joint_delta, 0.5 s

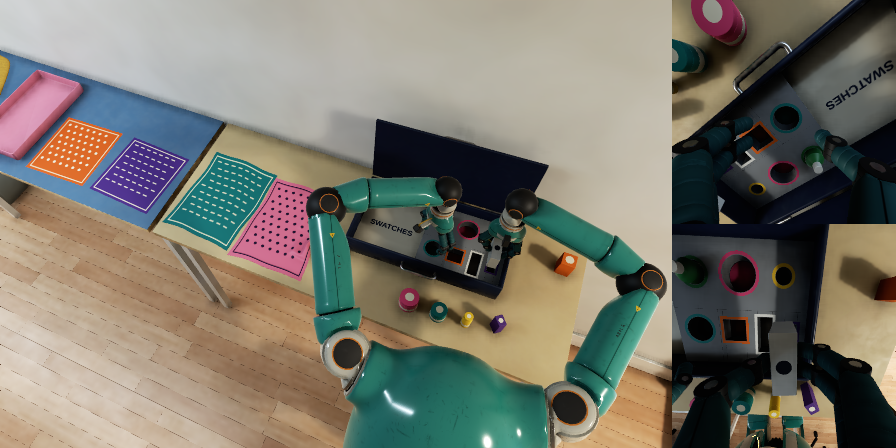R joints 119 53 -70 99 -79 97 -17, 500 -80 148, 1 0 -100, -2 -100 0, 21, tips 0 -20 145, 12 19 146, -12 18 147. L joints 133 56 -95 99 -70 80 111, 507 89 128, 0 0 -100, 72 69 0, 67, tips 0 43 146, 12 -41 147, -12 -42 146. Torso joints 380. Base. Camera -173 132 1329, 47 17 -87, 27 -96 -4

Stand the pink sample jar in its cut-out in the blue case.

R506444476482485471583485t500510496i500493498m500492498 L546600495765501461661501t500500500i500500500m500500500 B500500500
